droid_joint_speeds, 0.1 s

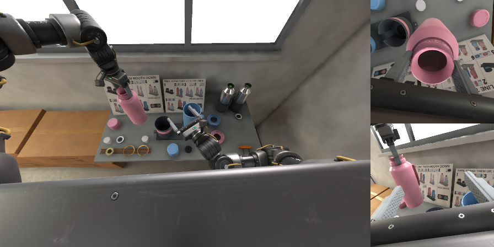R joints 25 24 -92 122 59 -24 7, 446 0 382, 84 54 0, 54 -84 0, 110. L joints 103 29 -116 83 -72 14 -69, 594 284 396, 0 0 -100, 53 85 0, 69. Torso joints 915. Base. Camera 117 -3 874, 49 -3 -87, -6 -100 0

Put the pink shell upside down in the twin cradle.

[0.01, -0.02, 0.01, 0.00, 0.00, -0.03, -0.02, 0.00, 0.38, -0.20, -0.06, 0.21, 0.00, 0.33, 2.14, 0.46, -0.007, 0.000, 0.000, 0.00]
